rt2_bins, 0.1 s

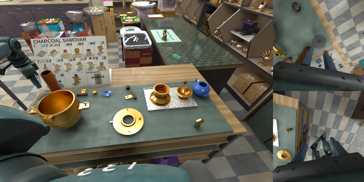R 335 -288 311, -1 0 -100, -57 -82 0, 72. L 353 706 116, 0 0 -100, 26 97 0, 32. Base. Head 23 44. Camera 105 32 545, 66 28 -70, 39 -92 0

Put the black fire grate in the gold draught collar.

0 128 128 128 128 128 128 89 128 129 124 128 128 128 180 128 128 128 128 128
